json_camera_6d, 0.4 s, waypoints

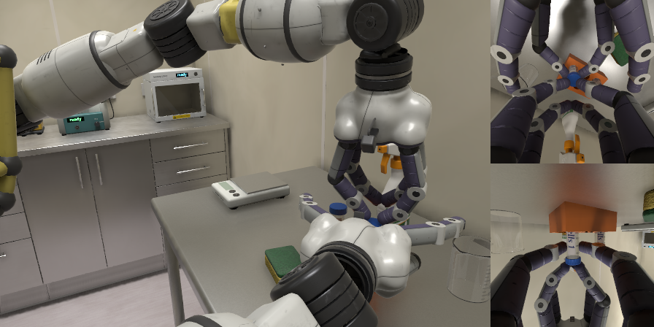R 238 116 682, 47 -10 88, -88 -11 46, 20, tips 29 -21 233, 29 25 233, -29 132 227, -29 -132 227. L 253 77 694, 15 86 48, -87 -12 48, 11, tips 29 20 233, 29 -17 233, -29 -11 234, -29 8 234. Camera 448, -4 -95 -31
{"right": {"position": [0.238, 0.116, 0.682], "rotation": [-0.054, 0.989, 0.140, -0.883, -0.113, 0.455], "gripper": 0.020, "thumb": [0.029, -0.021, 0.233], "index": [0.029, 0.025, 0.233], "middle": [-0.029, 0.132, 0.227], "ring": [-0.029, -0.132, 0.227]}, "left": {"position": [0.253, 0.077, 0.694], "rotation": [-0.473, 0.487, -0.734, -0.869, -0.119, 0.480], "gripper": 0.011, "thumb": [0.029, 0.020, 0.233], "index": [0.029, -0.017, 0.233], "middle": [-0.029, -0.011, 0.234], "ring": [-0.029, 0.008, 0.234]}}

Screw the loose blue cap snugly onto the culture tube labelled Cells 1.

{"right": {"position": [0.239, 0.116, 0.681], "rotation": [-0.058, 0.990, 0.129, -0.882, -0.111, 0.457], "gripper": 0.005, "thumb": [0.029, 0.000, 0.224], "index": [0.029, -0.006, 0.220], "middle": [-0.029, 0.132, 0.227], "ring": [-0.029, -0.132, 0.227]}, "left": {"position": [0.255, 0.080, 0.692], "rotation": [-0.572, 0.471, -0.671, -0.803, -0.154, 0.576], "gripper": 0.000, "thumb": [0.029, 0.000, 0.224], "index": [0.029, 0.014, 0.218], "middle": [-0.029, 0.022, 0.216], "ring": [-0.029, -0.026, 0.215]}}
